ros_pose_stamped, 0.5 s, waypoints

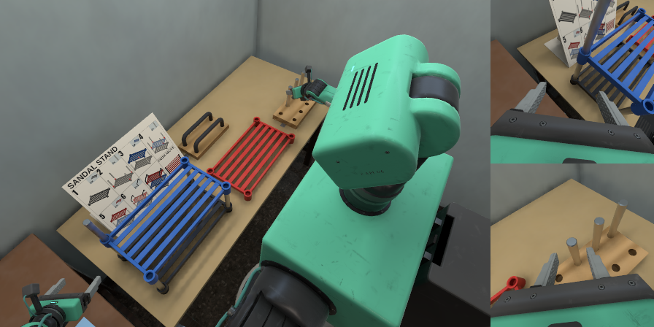R 506 -733 157, 67 -41 -62, -52 -85 0, 50. L 573 405 233, 46 -60 -65, -78 -62 1, 90. Base. Camera 83 291 1074, 33 -47 -82, -82 -57 0
right_pose: {position: {x: 0.5056, y: -0.7334, z: 0.1571}, orientation: {x: 0.866, y: -0.243, z: 0.421, w: 0.117}}
right_gripper: {position: 0.0497}
left_pose: {position: {x: 0.5725, y: 0.4051, z: 0.2330}, orientation: {x: 0.819, y: -0.394, z: 0.373, w: 0.187}}
left_gripper: {position: 0.0896}
base: {forward: 0.0000, left: 0.0000, turn_left: 0.000}

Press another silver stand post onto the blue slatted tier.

right_pose: {position: {x: 0.5430, y: -0.7580, z: 0.1227}, orientation: {x: 0.865, y: -0.243, z: 0.424, w: 0.117}}
left_pose: {position: {x: 0.5730, y: 0.4047, z: 0.2329}, orientation: {x: 0.819, y: -0.394, z: 0.372, w: 0.187}}
base: {forward: -0.0001, left: 0.0001, turn_left: 0.000}
